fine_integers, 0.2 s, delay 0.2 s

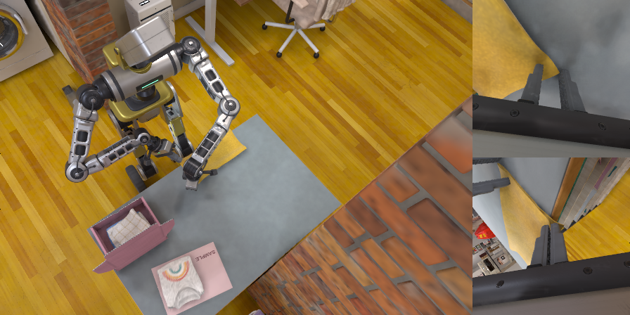R 324 -19 18, 54 47 -70, -53 -46 -72, 1. L 457 -20 14, -5 5 -100, 73 -68 -7, 24. Base. Camera 964 -306 1546, -30 30 -90, 57 81 8
32428,-1948,1768,-21702,9845,-4148,149,45729,-1981,1369,-28227,-12223,378,2432,0,0,0

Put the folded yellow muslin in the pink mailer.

32409,-1936,1797,-21703,9830,-4153,0,45654,-1910,1270,-28219,-12229,405,1831,-3,1,3
